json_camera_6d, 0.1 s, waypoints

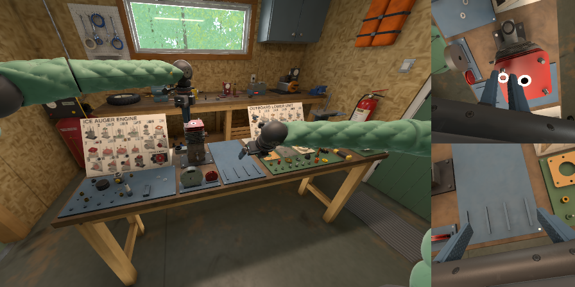R 172 55 682, -14 43 89, 97 -13 22, 106. L -139 -117 701, 0 86 50, 27 -48 83, 17. Base. Camera 517, 0 -86 -50
{"right": {"position": [0.172, 0.055, 0.682], "rotation": [-0.209, -0.894, 0.396, 0.967, -0.129, 0.218], "gripper": 0.106}, "left": {"position": [-0.139, -0.117, 0.701], "rotation": [-0.964, -0.132, 0.230, 0.265, -0.485, 0.834], "gripper": 0.017}, "base": [0.000, 0.000, 0.000]}

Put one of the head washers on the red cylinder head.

{"right": {"position": [0.170, 0.056, 0.682], "rotation": [-0.207, -0.888, 0.411, 0.967, -0.124, 0.220], "gripper": 0.105}, "left": {"position": [-0.141, -0.117, 0.700], "rotation": [-0.964, -0.132, 0.230, 0.265, -0.487, 0.832], "gripper": 0.011}, "base": [0.000, 0.000, 0.000]}
